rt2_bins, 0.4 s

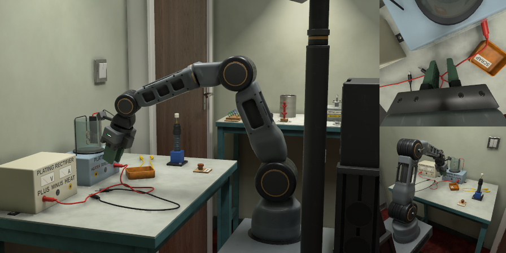R 568 37 89, 38 -7 -92, -18 -98 0, 20. Base. Camera -190 1320 416, 36 -92 -16, -93 -36 -1

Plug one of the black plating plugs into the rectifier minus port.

0 121 208 125 127 128 91 200 128 128 128
